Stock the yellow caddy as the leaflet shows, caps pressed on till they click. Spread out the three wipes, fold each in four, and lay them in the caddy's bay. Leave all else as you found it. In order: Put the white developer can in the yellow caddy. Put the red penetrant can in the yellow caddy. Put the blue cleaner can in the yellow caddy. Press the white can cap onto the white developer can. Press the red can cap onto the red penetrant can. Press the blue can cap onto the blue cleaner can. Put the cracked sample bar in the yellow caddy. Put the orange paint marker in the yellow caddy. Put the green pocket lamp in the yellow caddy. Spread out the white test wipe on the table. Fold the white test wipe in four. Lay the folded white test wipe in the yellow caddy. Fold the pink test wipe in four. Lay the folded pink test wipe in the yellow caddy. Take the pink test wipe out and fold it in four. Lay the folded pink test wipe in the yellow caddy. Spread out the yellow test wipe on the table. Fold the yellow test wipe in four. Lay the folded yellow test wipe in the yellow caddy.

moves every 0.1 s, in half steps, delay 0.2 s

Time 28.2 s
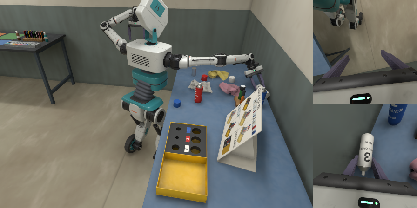C535 R702719614537580453408538491051e612654609 L452662751500600500404500529128e386628734

R489476503
R488472505
R486470508e495480488
R482470511
R478468517
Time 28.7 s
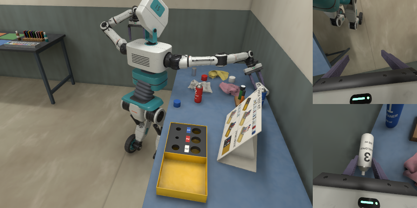C535 R699712615537580454408538491051e611651605 L452662751500600500404500529128e387628734

R475464523
R475462527
R475462527
R472460528
R471460530
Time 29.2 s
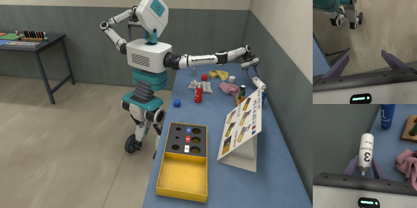C535 R692703621537580454408538491051e611647603 L452662751500600500404500529128e387628734

R471462530
R474462529
R474462529
R472462528
R472462528
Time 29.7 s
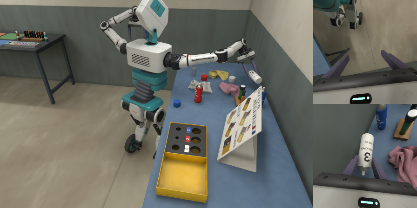C535 R685692629537580454408538491051e610643604 L452662751500600500404500529128e387628734

R474462529
R472462528502500501500
R470464527504502500500
R469472526511502497500
R470478524518504497500
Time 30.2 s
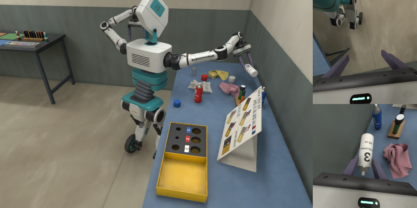C535 R677682637537581455408538492051e609639606 L452662751500600500404500529128e387628734

R469484521526506499500
R467486520529506498500
R467486520530506497500
R467488520532506498500
R466488522532506498500
